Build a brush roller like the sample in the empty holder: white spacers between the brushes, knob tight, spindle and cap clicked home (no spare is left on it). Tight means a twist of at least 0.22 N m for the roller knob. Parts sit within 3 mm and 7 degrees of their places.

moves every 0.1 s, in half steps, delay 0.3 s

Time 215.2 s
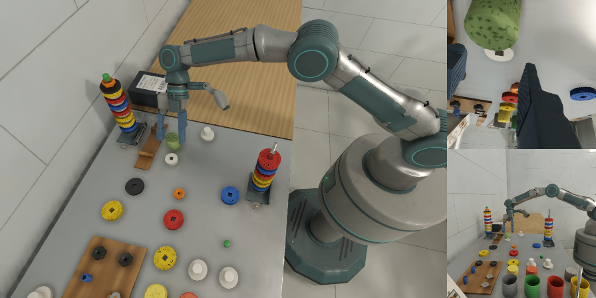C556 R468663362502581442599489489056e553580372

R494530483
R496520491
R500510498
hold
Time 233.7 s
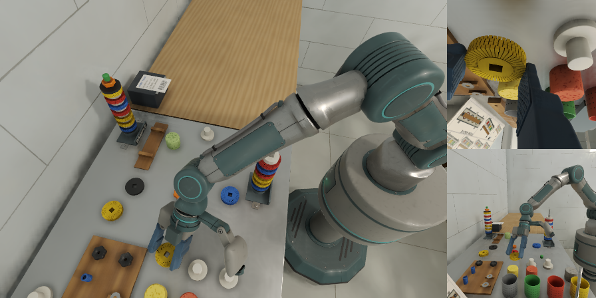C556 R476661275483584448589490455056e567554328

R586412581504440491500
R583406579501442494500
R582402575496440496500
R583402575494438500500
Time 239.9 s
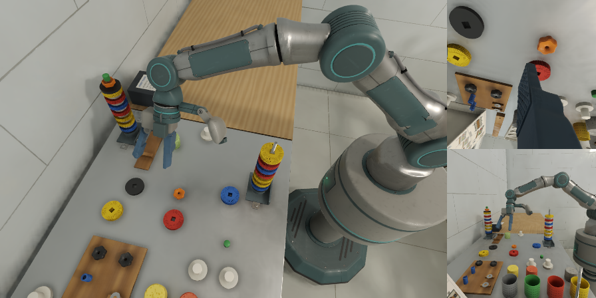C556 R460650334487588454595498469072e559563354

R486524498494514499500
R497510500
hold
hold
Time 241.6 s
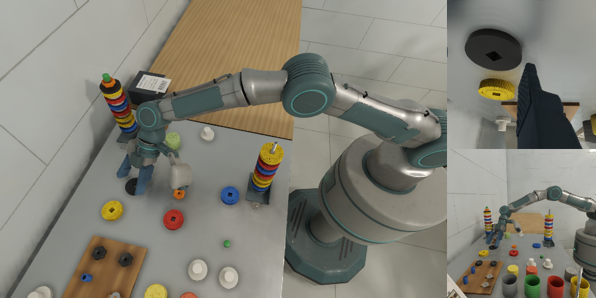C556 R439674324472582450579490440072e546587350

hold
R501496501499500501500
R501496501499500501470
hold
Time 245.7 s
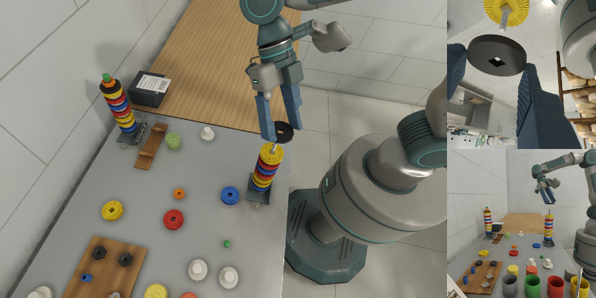C556 R541601333538581456584490553056e608526349

R502542501
R503540499
R504536500
R502532501
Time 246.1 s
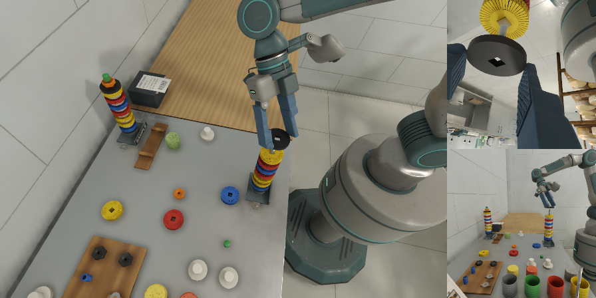C556 R541610332538581455584490553056e605527349

R502524501
R502516501
R502506501
hold
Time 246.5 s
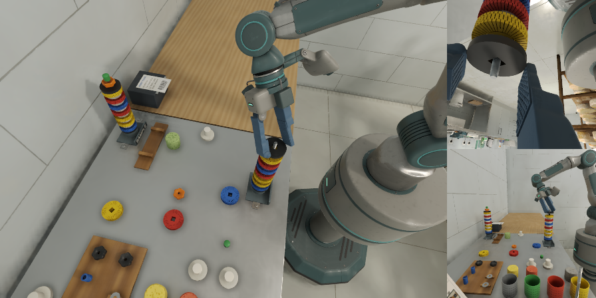C556 R541617332538581456584490553056e603528350

hold
R504498500500500500516
hold
hold
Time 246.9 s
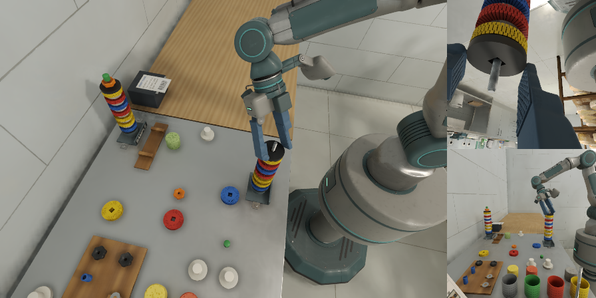C556 R541619332538581456584490553056e602528350

hold
R501496503
R498490513
R496482525
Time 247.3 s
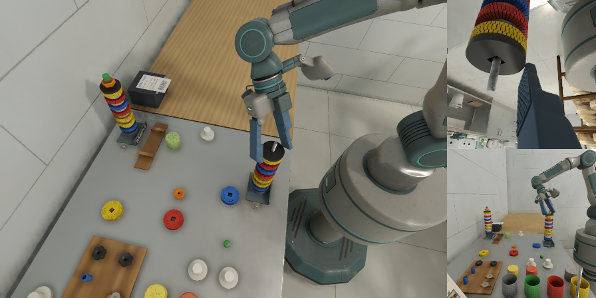C556 R541620332538581456584490553072e603528350

R486468538
R475462546
R456472538507508499500
R440492521514516498500
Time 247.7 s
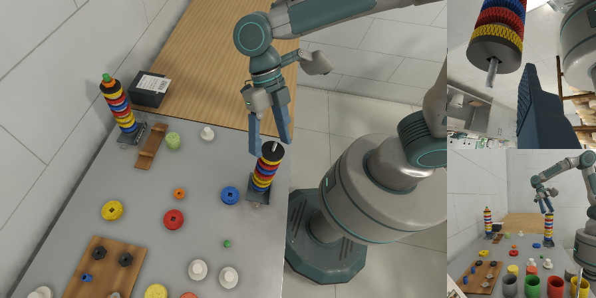C556 R539616337538581456584490553072e602529351

R417516494522526501500
R396536475526534504500
R381540459528538511500
R372540450528536519500
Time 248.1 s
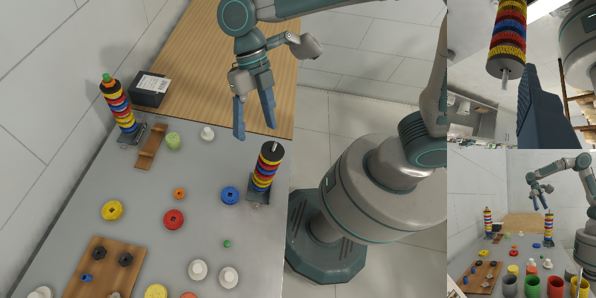C556 R526614342534585460589485543072e594532353

R373546449531532522500
R379556451531530522500
R392578458532530519500
R408594467531530514500
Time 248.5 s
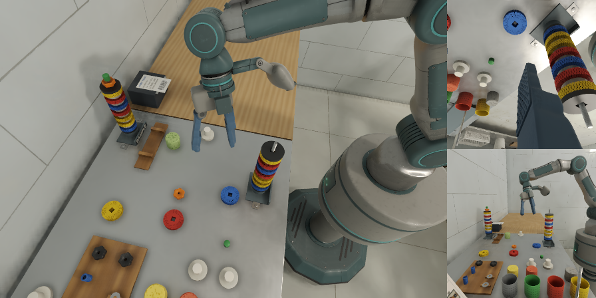C556 R503622334519594470597486519072e585538349

R430604475526524510500
R451600482520518509500
R473586488513512507500
R487572493507508505500
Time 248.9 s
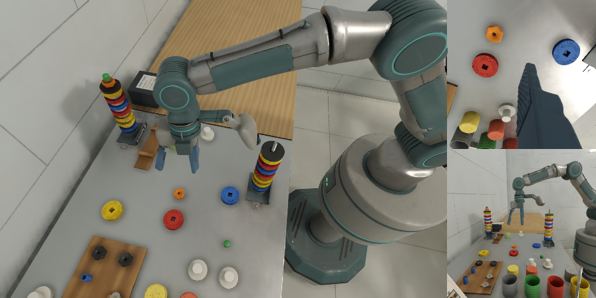C556 R479643325505600493600495494072e568552338

R496550498
R502530500502500502500
R504512501
hold
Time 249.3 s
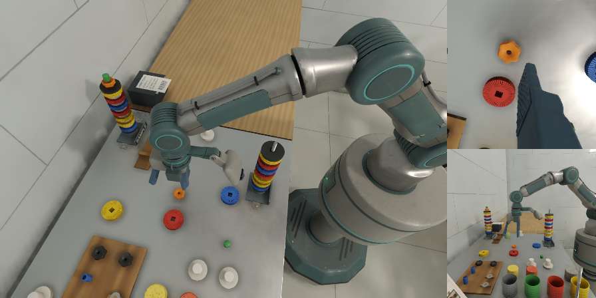C556 R475659324501600500599499487072e562559335

hold
hold
R502508500500500500472
R502522500
R504540499500502500500
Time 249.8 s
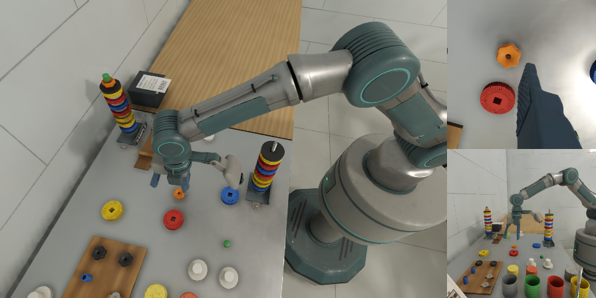C556 R475661324501600500599499487072e562559334

R504550501
R502548502
R500538502
R498526502
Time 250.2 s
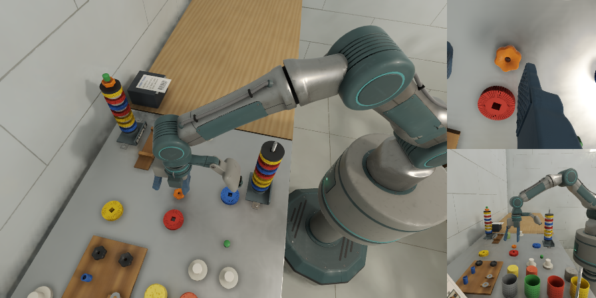C556 R475668324501600500599499486046e560562334

R498518502
R498508500
hold
hold
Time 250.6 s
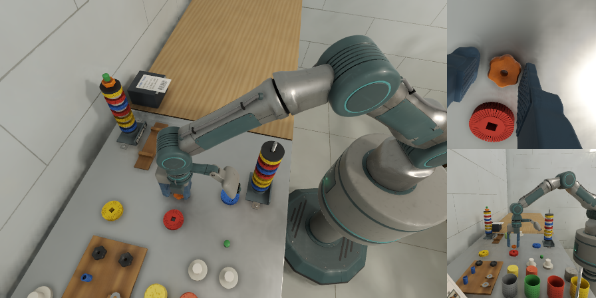C556 R475676324501600500599499486044e557566334

hold
R502496502500500500460
R502496502500500500460
R502496502498500500460
R504496499498500502470
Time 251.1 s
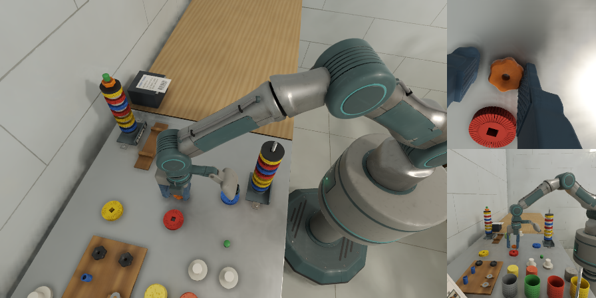C556 R474677324501600500599499486044e557566334

hold
hold
R502490502
R502476502
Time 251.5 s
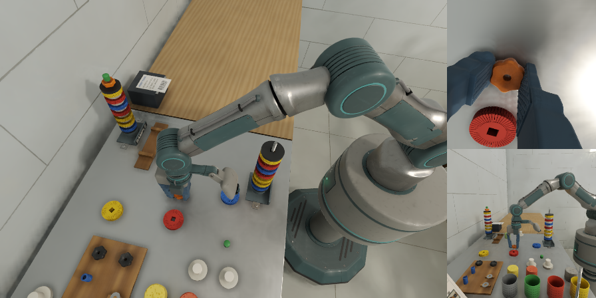C556 R474677324500600500599500486029e557565334

R503452504500498500500
R503426504502492500500
R505400507502482500500
R511376511500472500500
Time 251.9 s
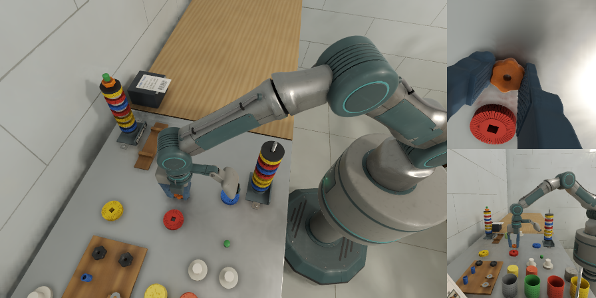C556 R474675324500600500599500486029e558564334

R521364517502462500500
R534360518502452498500
R551366516504446496500
R568376515505442497500
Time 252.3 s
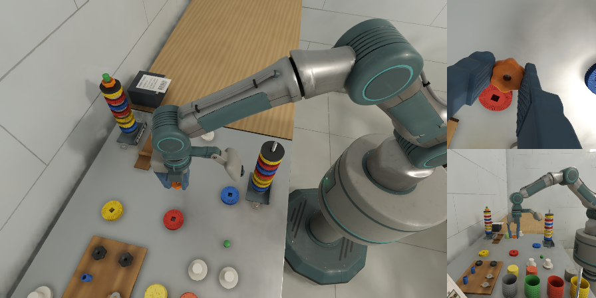C556 R475655325500600500600500499029e564556335

R590396512505436495500
R613422508506432491500
R627442510502432492500
R633450514500432493500
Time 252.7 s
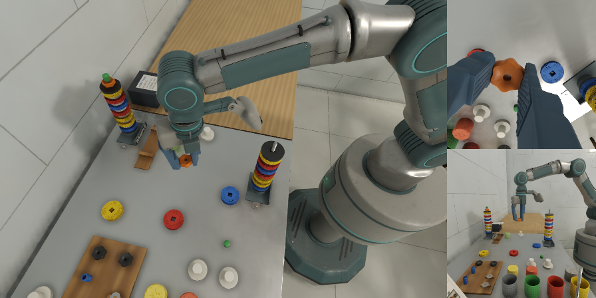C556 R487625329501600503591498542029e582539338

R627450520497436494500
R612450519496442498500
R593458518493450500500
R575468515494458501500
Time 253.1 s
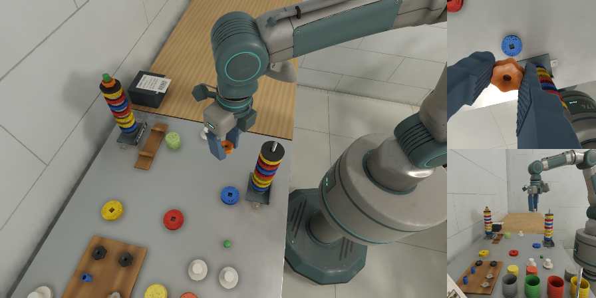C556 R513612331503600505558494581029e607527340

R555482513496470501500
R534496508498482501500
R517504504500492500500
hold
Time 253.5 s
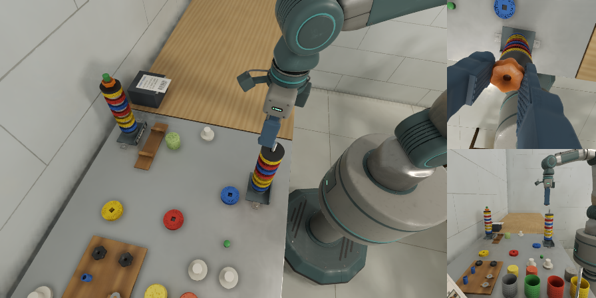C556 R530605334501600501530499595029e622522343

R504498499500500500500
hold
hold
R502512500
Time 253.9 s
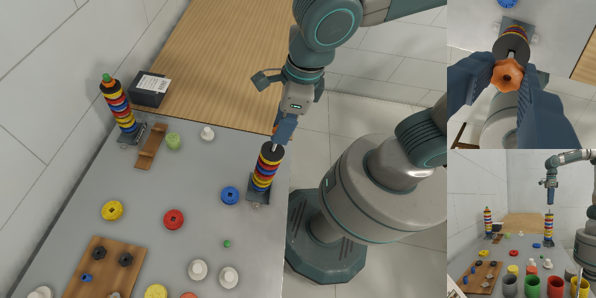C556 R534605335501600500522499598029e626522343

R502526500
R502530500
R502524500
R502512500
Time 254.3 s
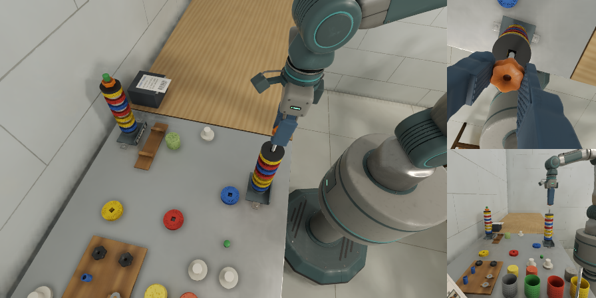C556 R534607335501600500522500598029e626522343

hold
R504498501
hold
hold
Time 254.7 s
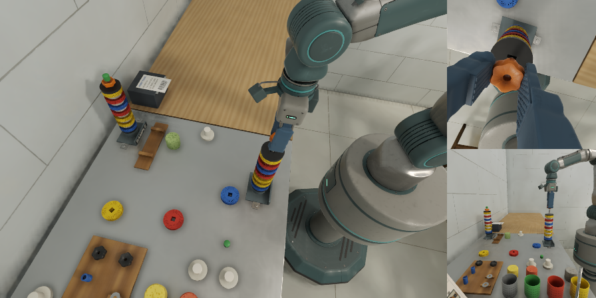C556 R534611335501600500522500598029e625522343

R502502502
R502506502
R502508502
R502508500
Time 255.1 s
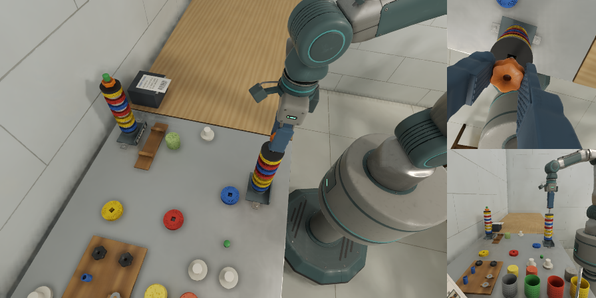C556 R534612335501600500522500598029e625522343

R502508500
R502508502
R502510502
R502510500
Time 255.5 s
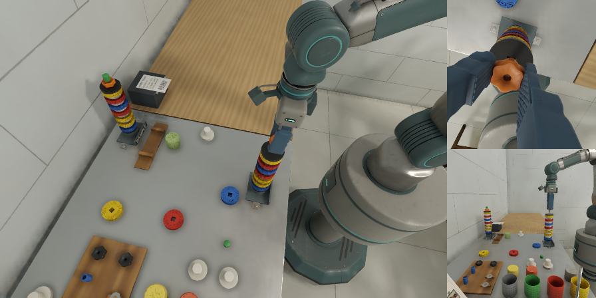C556 R534614335501600500522499598029e624522343

R504508499
R504508501
R502508502
R502508500
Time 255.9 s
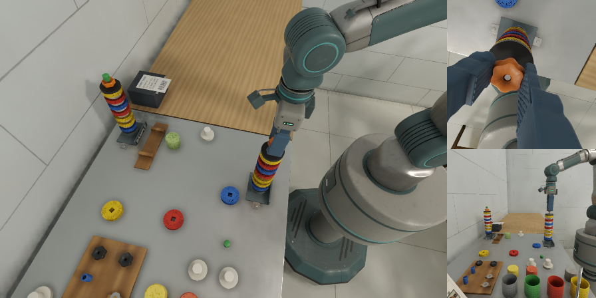C556 R534616335501600500522500598029e623522343

R502508500
R502508502
R502498500
hold
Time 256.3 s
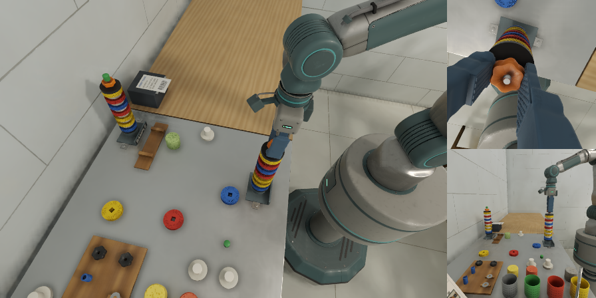C556 R534619335501600500522499598029e623522343

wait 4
R504498499498504500500
R508498498498532500500
R511500495498566500500
R512500492498594501500
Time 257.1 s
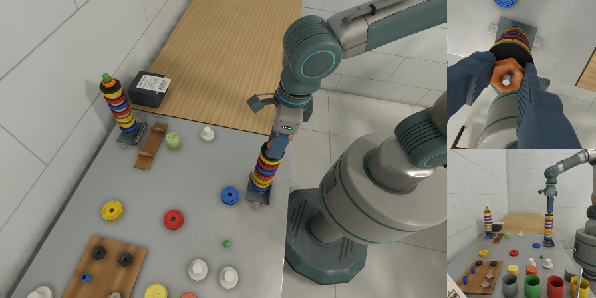C556 R534619335501600500523499597029e623522343

R513500489498608501500
R510500487498614501500
R509500487500616500500
R506500485500616500500
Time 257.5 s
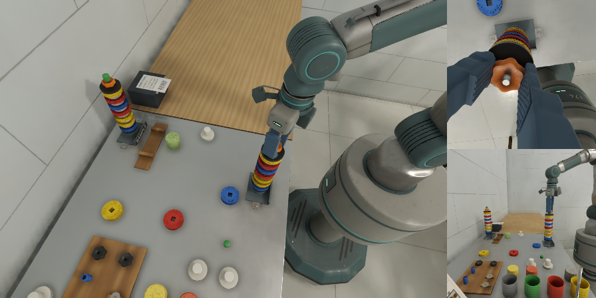C556 R536619334501600500576499565029e624522343

R503500484499616502500
R499500486500616500500
R498500486500616500500
R495500487501616502500
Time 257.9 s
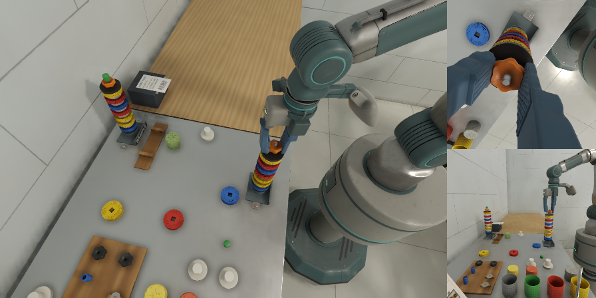C556 R537619331501600500599499485029e625522342

R493500490500616500500
R490500493500616500500
R489500495500616500500
R490500498500616500500
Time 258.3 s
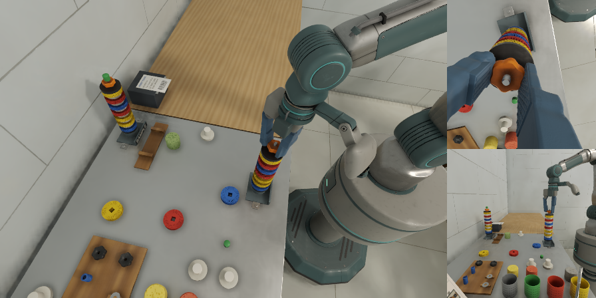C556 R535619328501600500553499415029e623522342

R490500503500616500500
R490500505500618500500
R492500507500618500500
R494500510500616500500
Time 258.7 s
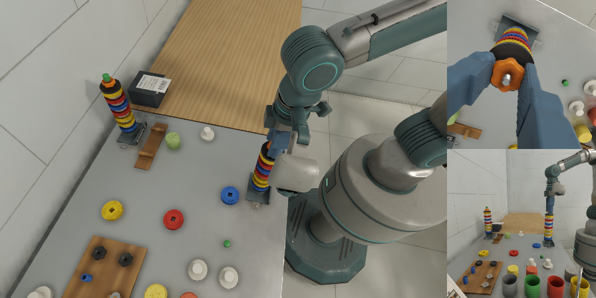C556 R532619328501600500471500404029e620523341

R497500511500616500500
R501500513500616500500
R503500514501618498500
R505500513500618498500
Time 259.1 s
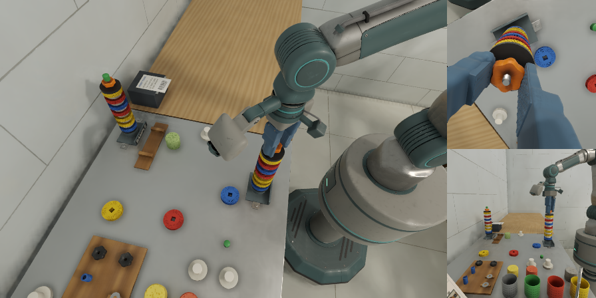C556 R530619330501600500408501460029e619523342

R508500512500612500500
R508500508500584498500
R509500505499556498500
R508500502499540498500
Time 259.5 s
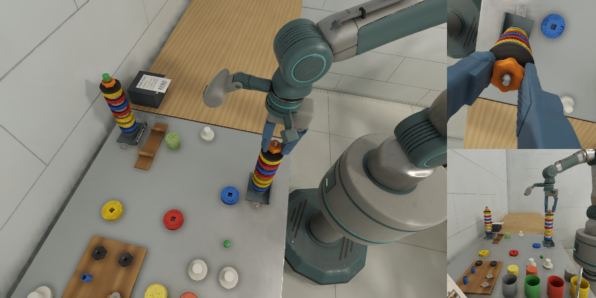C556 R530619333500600500406500534029e619523342

R507500502499538498500
R507500502499538499500
R509500503499540499500
R509500502498548499500
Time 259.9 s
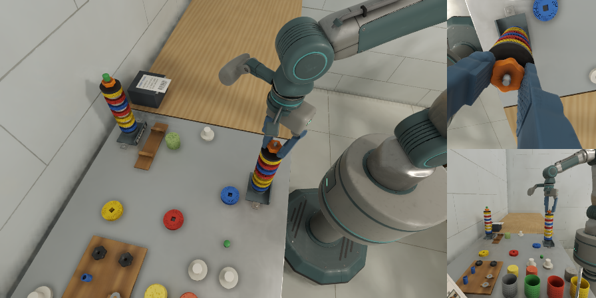C556 R531619334500600500430500572029e620523342

R510500503498554499500
R509500501498538499500
hold
hold
